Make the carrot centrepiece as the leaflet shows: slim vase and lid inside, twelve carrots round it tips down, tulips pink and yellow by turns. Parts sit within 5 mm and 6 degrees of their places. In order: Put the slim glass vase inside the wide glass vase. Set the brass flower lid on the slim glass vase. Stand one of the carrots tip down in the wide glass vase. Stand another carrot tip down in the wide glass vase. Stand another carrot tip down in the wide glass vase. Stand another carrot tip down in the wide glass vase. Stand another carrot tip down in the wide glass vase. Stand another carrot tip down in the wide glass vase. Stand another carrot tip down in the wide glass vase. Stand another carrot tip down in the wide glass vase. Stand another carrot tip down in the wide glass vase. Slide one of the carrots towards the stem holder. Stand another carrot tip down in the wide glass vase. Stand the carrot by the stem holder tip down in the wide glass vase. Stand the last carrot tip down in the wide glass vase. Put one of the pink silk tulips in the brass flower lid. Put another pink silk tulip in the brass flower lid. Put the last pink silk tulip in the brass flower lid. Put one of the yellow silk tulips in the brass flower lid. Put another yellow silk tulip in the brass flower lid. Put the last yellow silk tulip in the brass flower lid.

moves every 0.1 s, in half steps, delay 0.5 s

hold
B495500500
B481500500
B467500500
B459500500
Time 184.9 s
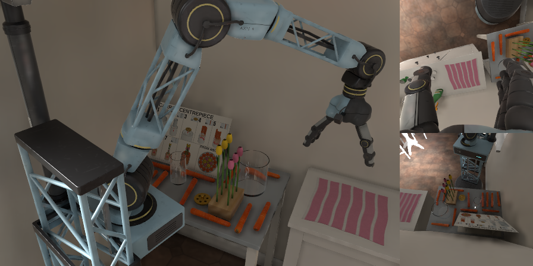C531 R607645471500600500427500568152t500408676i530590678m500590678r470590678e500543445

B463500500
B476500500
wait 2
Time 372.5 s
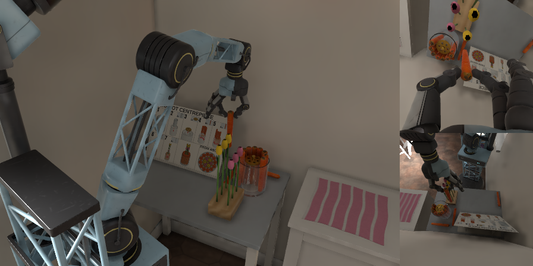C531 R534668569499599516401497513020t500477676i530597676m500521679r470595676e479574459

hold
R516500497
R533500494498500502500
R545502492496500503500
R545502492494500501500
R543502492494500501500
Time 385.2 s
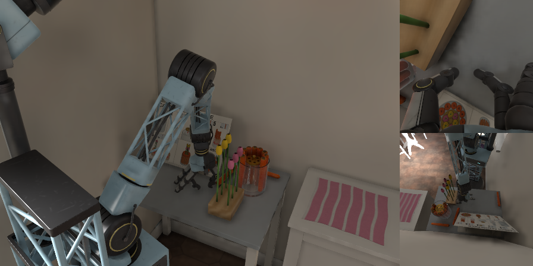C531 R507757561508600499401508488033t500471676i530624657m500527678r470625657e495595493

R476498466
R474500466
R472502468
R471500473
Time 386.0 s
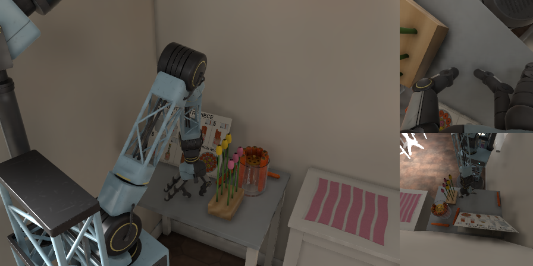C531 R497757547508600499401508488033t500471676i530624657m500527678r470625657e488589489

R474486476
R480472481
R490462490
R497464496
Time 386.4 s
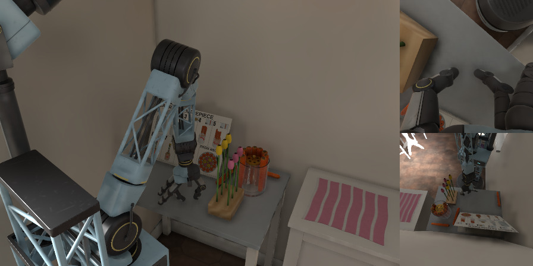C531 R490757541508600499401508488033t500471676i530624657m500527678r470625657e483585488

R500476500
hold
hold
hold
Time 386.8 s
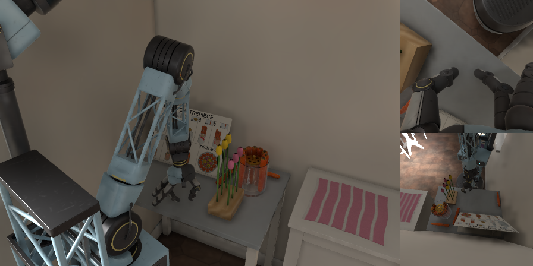C531 R486753537508600499401508488033t500471676i530624657m500527678r470625657e479582484

R512486512500498500500
R525470526500494498500
R542450541500490498500
R552434556497486496500
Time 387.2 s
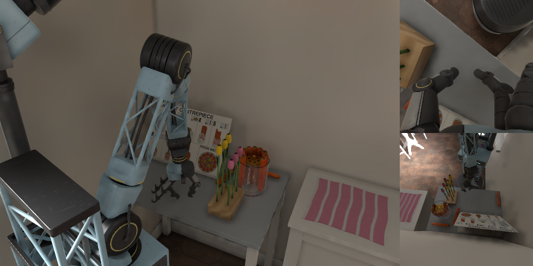C531 R486749537508600499401508488033t500471676i530624657m500527678r470625657e478580480

R562422566497486496500
R565418570499484496500
R567418570499484494500
R567418571499484494500
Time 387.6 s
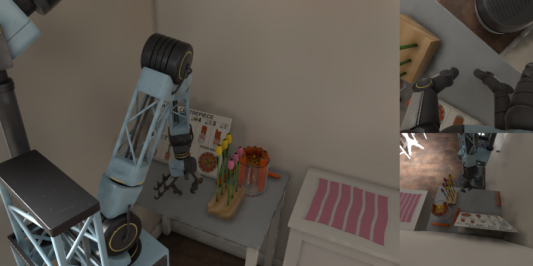C531 R490743542509600499402509484033t500471676i530624657m500527678r470625657e479579477

R567418571497484494500
R567418571497484494500
R568420573499484494500
R570432573499482494500
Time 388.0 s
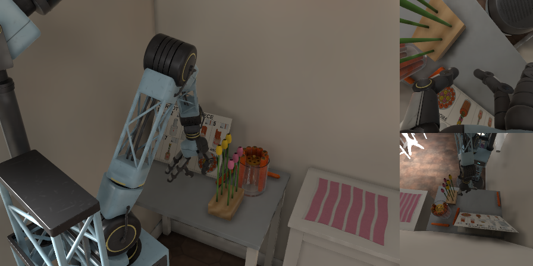C531 R504726556512599499404511473033t500471676i530624657m500527678r470625657e482579473

R569480571499476492500
R560534565498472490500
R538588542500474490500e547546547
R515616518501478492500
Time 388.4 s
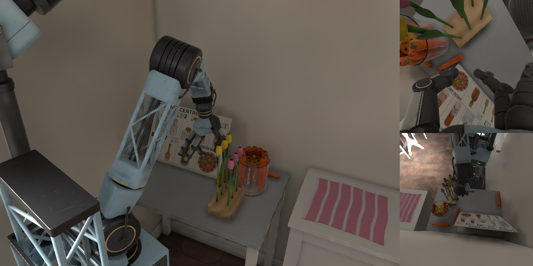C531 R516711569514599499408513463033t500471676i530624657m500527678r470625657e485580474

R502628502503482493500
R498630500503484493500
R496622499501484494500
R496608499501486496500
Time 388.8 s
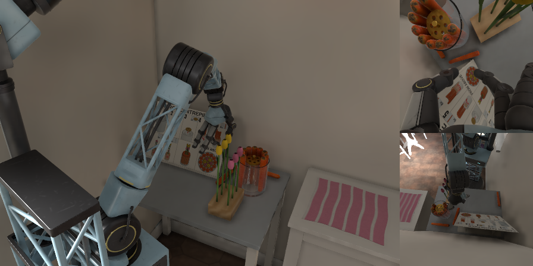C531 R529710583519598500417516447033t500470676i530624657m500527678r470625657e493587481

R498582498501488496500
R498552498
R498524498
hold
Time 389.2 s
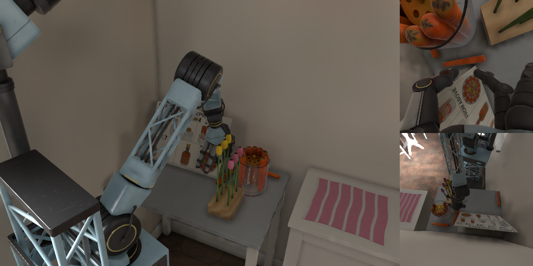C531 R530736584523597503425520437033t500470676i530624657m500527678r470625657e500596490

hold
hold
R500518500500498500500
R500536500
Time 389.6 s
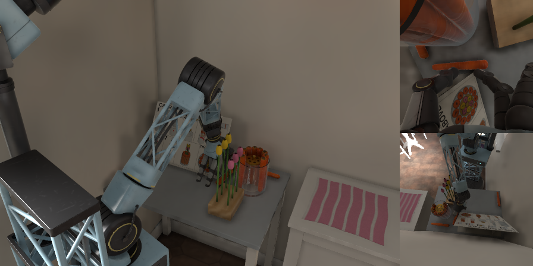C531 R530751584525597505430521432033t500470676i530624657m500527678r470625657e502603498

R500542500
R500532502
R502528500m500506503
Rm500509505
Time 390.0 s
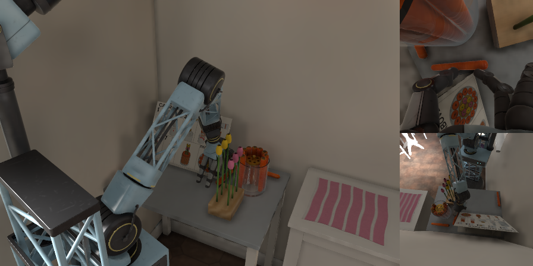C531 R530751584525597505430522432033t500470676i530624657m500527678r470625657e502603498

Rm500513507
Rm500516508
R504518499500502500500m500518508
R497518492502508500500m500520509
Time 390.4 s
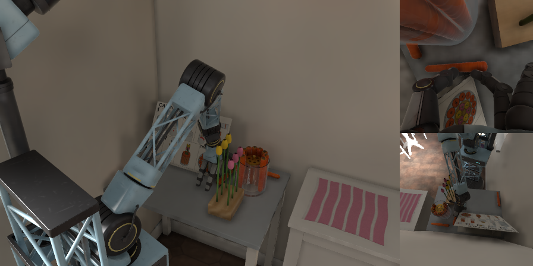C531 R529757584524597505430521432025t500470676i530624657m500518673r470625657e503606501

R487518484502514500500m500522509
R477516474500518500500m500526510
R469514465500524500500m500532510
R465514461500526500500m500536510
R468508467500526500500m500511501
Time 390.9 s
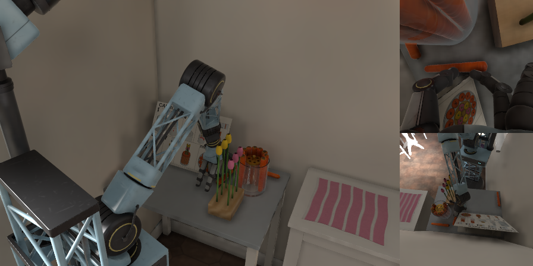C531 R529757584524597505430521432024t500470676i530624657m500517673r470625657e503606501

R468500467500526500500m500495498
R468502467500528500500m500490497
R468498469500526500500m500490497
R468498469498526500500
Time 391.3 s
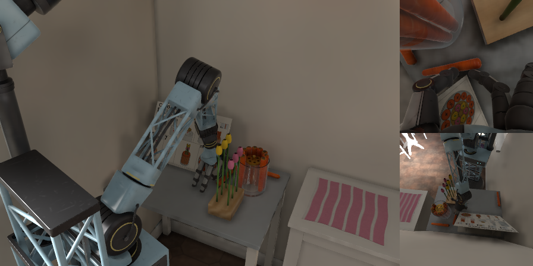C531 R525758579525597502421521442034t500470676i530624657m500528680r470625657e499604502

R470500467498528500500
R468500467498526500500
R470500467500524500500
R472500466500518500500
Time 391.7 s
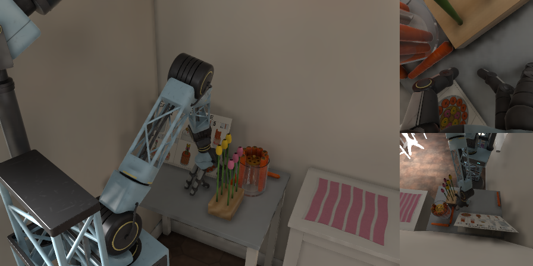C531 R518759572525597497411522461039t500470676i530624657m500532680r470625657e492600503

R472500466498510500500
R471500464
R473500462
R473500462500500502500
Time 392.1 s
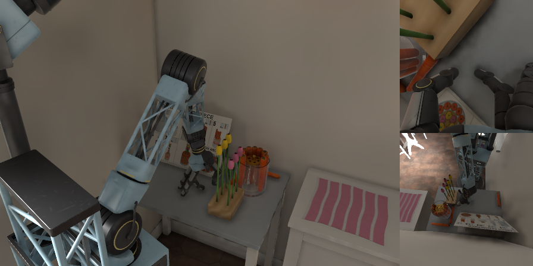C531 R511759565524597492405522478034t500470676i530624657m500528678r470625657e487597503

R473500462
R473498464
R476488470
R482474477
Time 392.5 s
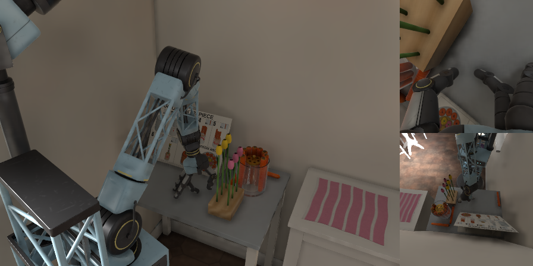C531 R505759557524597490404522484034t500470676i530624657m500528678r470625657e483594501

R489464486
R497462494
R500474498
hold
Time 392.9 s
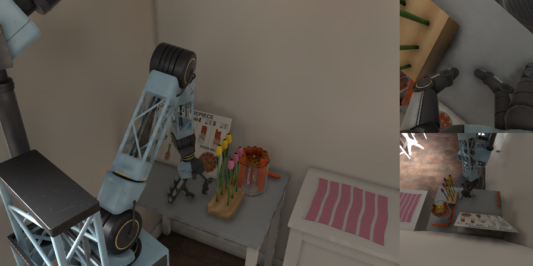C531 R500759550523597491404522484034t500470676i530624657m500528678r470625657e481591499

Rm500499500
hold
R502498502498500498500t500499500m500501500
R512496508489496498500t500495500m500505500
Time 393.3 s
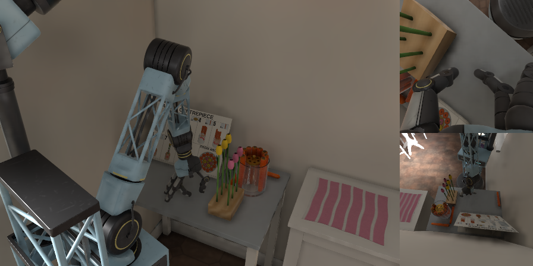C531 R498752547523597491404522484034t500470676i530624657m500528678r470625657e478586493

R523492516479490498500t500492500m500509500
R543486527462484494500t500489500m500511500
R557482537448478493500t500488500m500511500e521562575
R562486544439476490500t500488500m500511500e517582597
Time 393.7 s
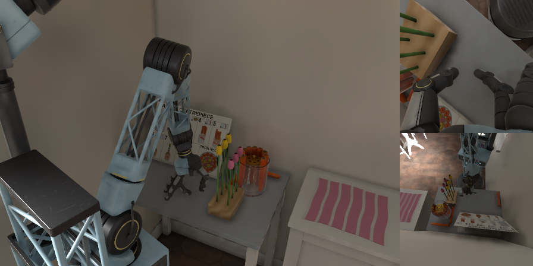C531 R498751547523597490404521484034t500470676i530624657m500527678r470625657e478586492

R562488542435474487500t500487500m500512500
R561496538434472485500t500487500m500512500
R548510532436474483500t500487500m500512500
R535522524444476483500t500487500m500512500
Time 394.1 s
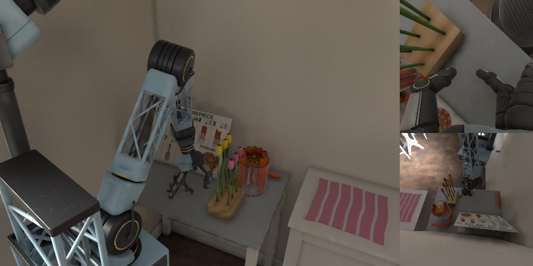C531 R503749550526594478405521475048t500464676i530624657m500535678r470625657e481590497

R519526515459482485500e465582577
R509522505476488488500e465554553
R500514500488492492500e479526528
hold
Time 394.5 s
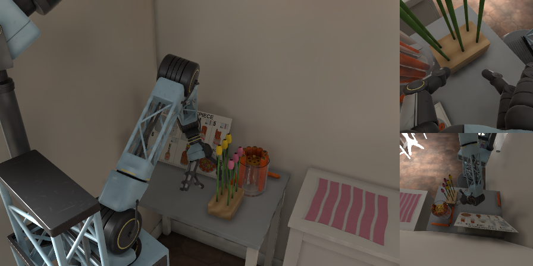C531 R516746557539575446414509450075t500450676i530624657m500548679r470625657e484608517

R500500500
hold
hold
hold
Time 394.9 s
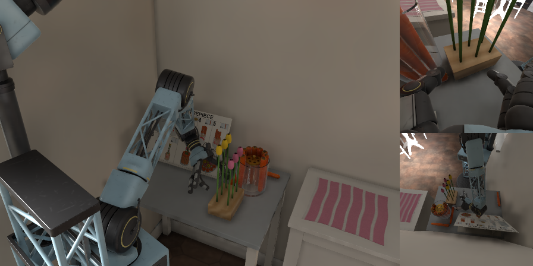C531 R521750561552552432421499439098t500438676i530624657m500560679r470625657e479625533

hold
hold
hold
hold
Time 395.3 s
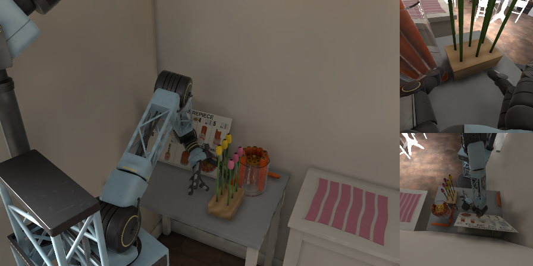C531 R521750561554550433422499437099t500438676i530624657m500560679r470625657e478626534

hold
R510512496
R517524495
R521530494
R517526495
R515522493
R511518494
R508510497
R502506498500500500500
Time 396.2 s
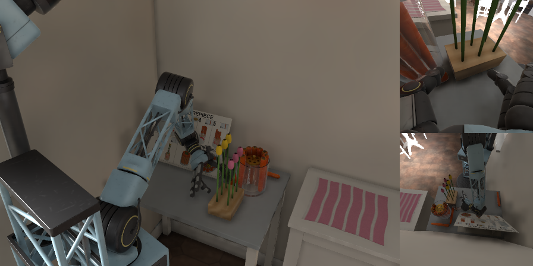C531 R524754560554550432422499437099t500438676i530624657m500560679r470625657e479628534

R500504500
Rt500500499
hold
R492502503
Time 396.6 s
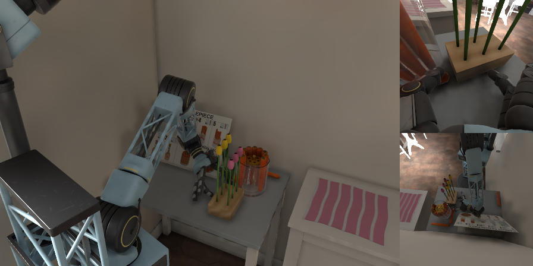C531 R527758559554550433422500437100t500437676i530624657m500560679r470625657e481631536

R483500509
R478500512
R478500512
R480500512t500500501
R478502512
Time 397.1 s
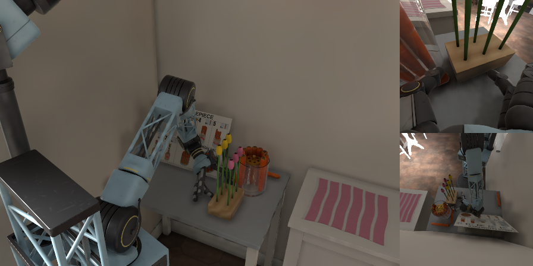C531 R527758559554550433422501438100t500437676i530624657m500560679r470625657e481631536

R478504512
R477506510
R479506510t500499500
R479506510
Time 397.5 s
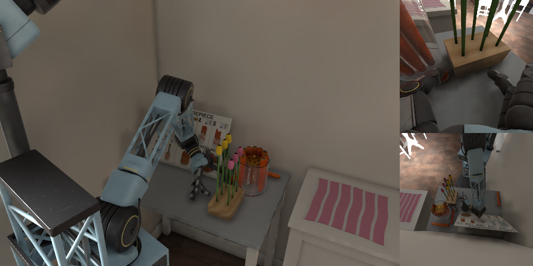C531 R523758561555550433422501437099t500438675i530624657m500560679r470625657e479631537

R494494503
R509480492t500499500
R520478486
R522488486
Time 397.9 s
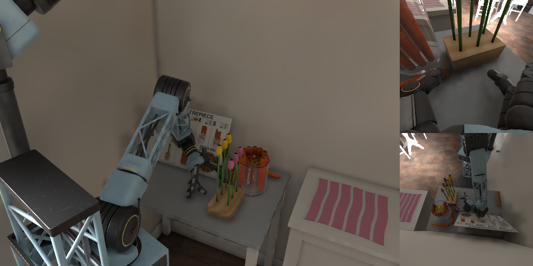C531 R519757563555550433422501438099t500438676i530624657m500560679r470625657e477632538

R517496491
hold
hold
hold
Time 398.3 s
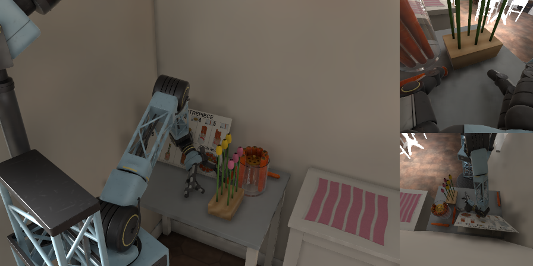C531 R517756564554550433422500437099t500438676i530624657m500560679r470625657e476631538

R508508497
R515516495
R517520495
R510518498
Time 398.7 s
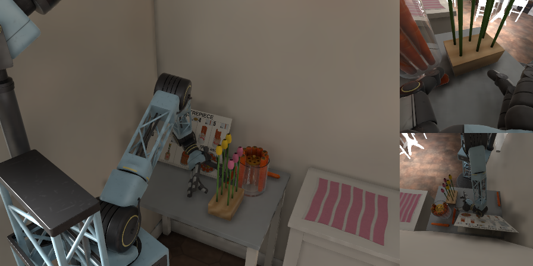C531 R520754562554550432422500437100t500437676i530624657m500560679r470625657e478629536

R504510497
hold
R500502498
R500502500
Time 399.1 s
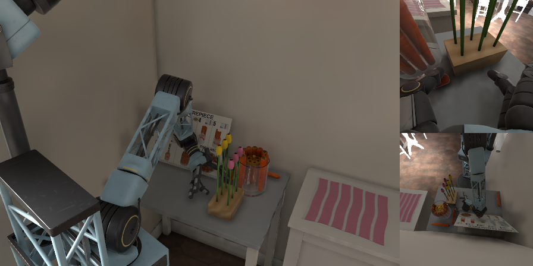C531 R522757561554550432422500437100t500437676i530624657m500560679r470625657e479631536

hold
hold
R500504500
hold
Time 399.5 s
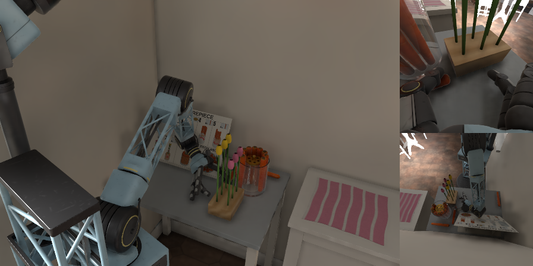C531 R523759561554550432422500437100t500437676i530624657m500560679r470625657e479632537

R500504500
hold
Rt500501500
hold
R498504500
R490502504
R483498507
R477498510
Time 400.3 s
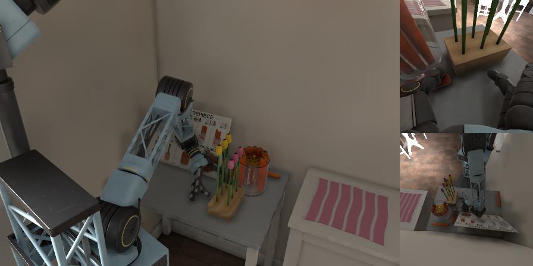C531 R523759561554550433422501437100t500437676i530624657m500560679r470625657e479632537

R477498510
R477500510
R477502510
R477504510
R475504510
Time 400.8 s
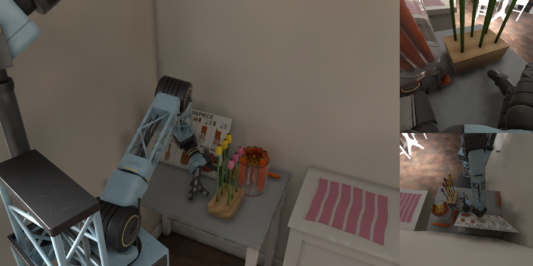C531 R521758562554550433422501437100t500437676i530624657m500560679r470625657e478632538

R477506510
R479506510
R479504510
R479498508
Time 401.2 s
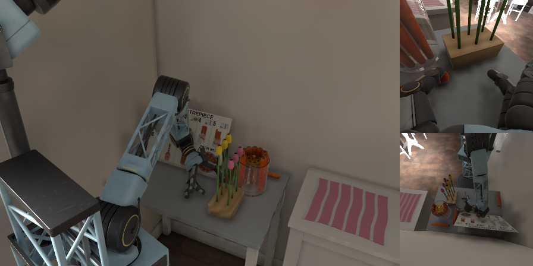C531 R516758564555550433422501437100t500437676i530624657m500560679r470625657e475633539

R488484500t500503500
R495466495
R497460492t500501500
R495466493t500499500
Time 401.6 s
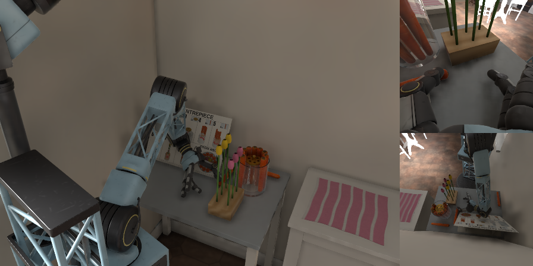C531 R513758566555549433422502438101t500436676i530624657m500560679r470625657e474633540

R497480494
hold
hold
hold
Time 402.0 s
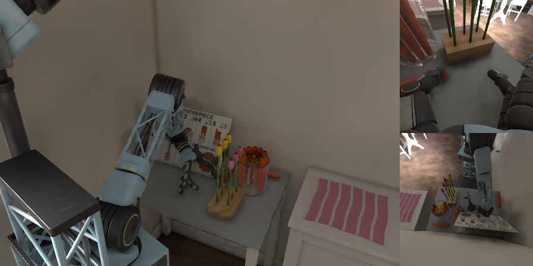C531 R510753566555550433422500437099t500438676i530624657m500560679r470625657e472631539

Rt500514500i500495504m500491500r500493506
Ri500493506
Rt500514500i500492506m500491500r500492506
Rt500512500i500492506m500491500r500492506
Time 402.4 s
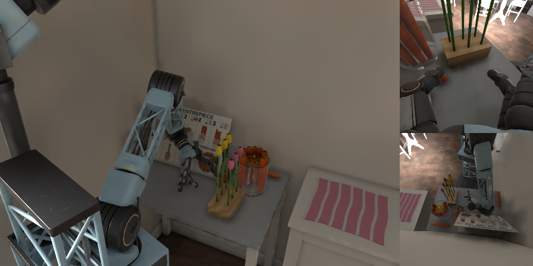C531 R510750565554550432422500437099t500438676i530624657m500560679r470625657e472627537

Rt500510500i500492506m500492499r500492506
Rt500510500i500492505m500492500r500492505
Rt500510500i500492505m500493500r500492505
Rt500509500i500492505m500494500r500492505
Rt500509500i500492505m500494500r500492505
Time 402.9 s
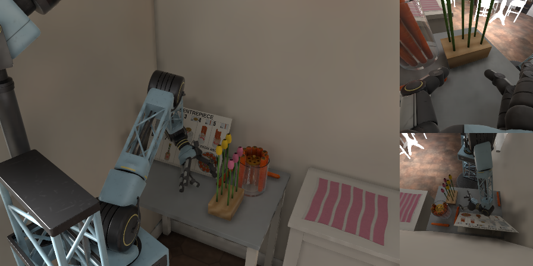C531 R510750565554550432422500437080t500449676i530618662m500552679r470618662e472627537

Rt500508500i500491505m500494500r500491505
Ri500491504m500494500r500491504
Ri500491504m500494500r500491504
R500498500500502500500i500483507m500493500r500483507
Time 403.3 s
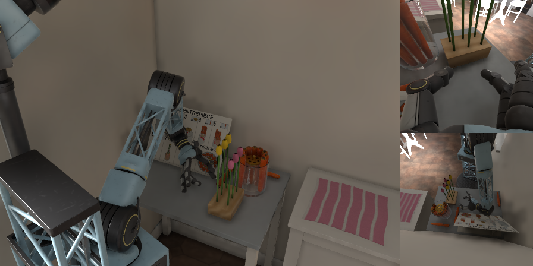C531 R510750565554550432422500437059t500460676i530608669m500543678r470608669e472627537

R501490504504510501500t500501500i500483506r500483506
R503480508509522503500i500483506r500483506
R506462513517540505500i500483505r500483505
R509448519523556506500i500483504m500499500r500483504
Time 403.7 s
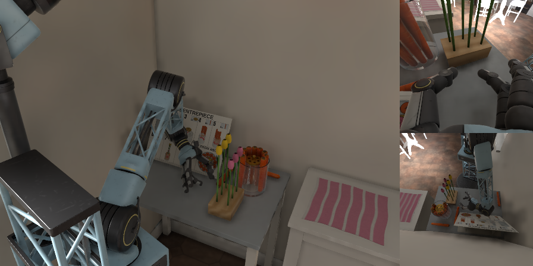C531 R510750565554550432422500437043t500469676i530598675m500536678r470598675e472627537

R512432522532572509500i500482503r500483503
R512422524536584508500i500484502r500483502
R515412526539590505500i500487501r500486501
R513412526541594501500i500490500r500489500
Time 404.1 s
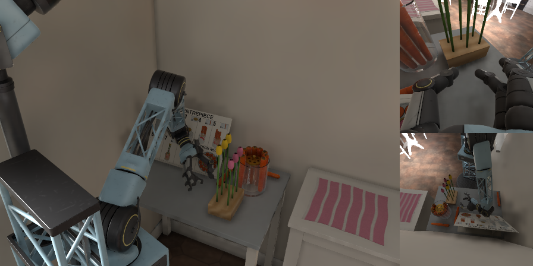C531 R510747566546553429416501446035t500471676i530578683m500529678r470578682e475626535

R511412527540594495500i500493499r500492499
R508412523538594487500i500494499r500493499
R506416521535592482500i500494499r500494499
R507422517533590478500i500494499r500494499
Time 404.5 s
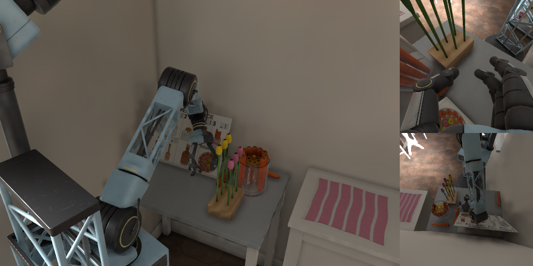C531 R511735571511569428401504489034t500471676i530560686m500529678r470560686e484620527

R512440508528590473500i500494499r500494498
R518460497525592467500i500495498r500495498
R524482484518590466500i500495498r500495498
R530502474514586465500i500496498r500495498
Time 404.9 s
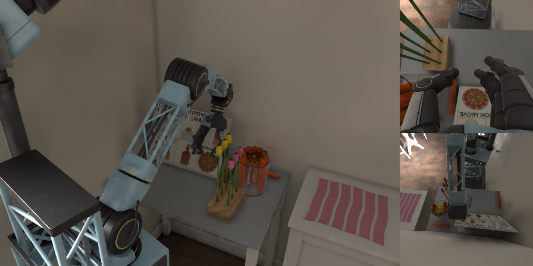C531 R512718577476587456415503553034t500471676i530549686m500528678r470548686e490605511

R531518470509574468500i500495498r500495498
R527522471505560473500i500495498r500495498
R522520476503542481500i500495498r500495498
R514514485502526487500i500495498r500495497
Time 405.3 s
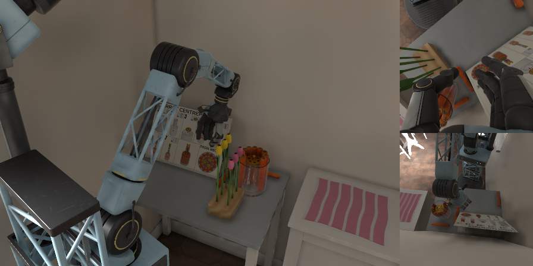C531 R514705580478597492466500594034t500471676i530542684m500528678r470540684e481588494

R507508491501512492500i500495497r500495498
R502504498499504496500
Rr500499499
Ri500499499
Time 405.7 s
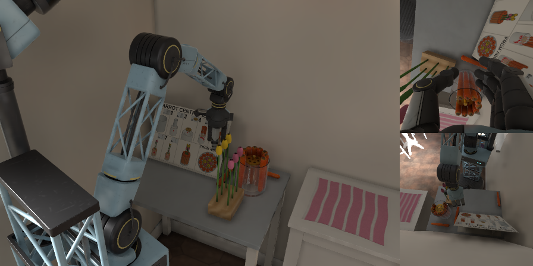C531 R521708574499600505519495598034t500471676i530536682m500528678r470535681e469580486

hold
R498502514
R498508535
R498532547
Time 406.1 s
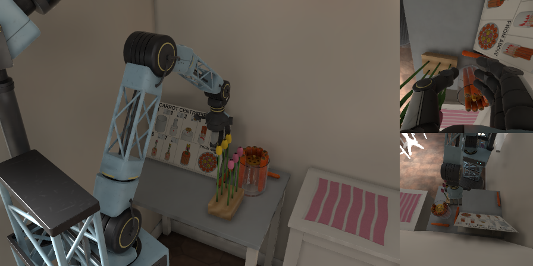C531 R523710572505600506531493595034t500471676i530529679m500528678r470529679e467579486

R498560545
R500582524
R500592500
R502594477
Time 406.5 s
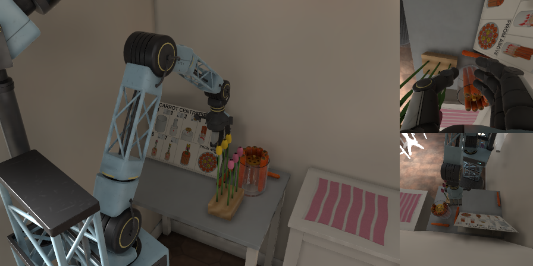C531 R523710573506600505531493595034t500471676i530528678m500528678r470528678e467579487

R500594467
R500590467
R500584467
R501566473
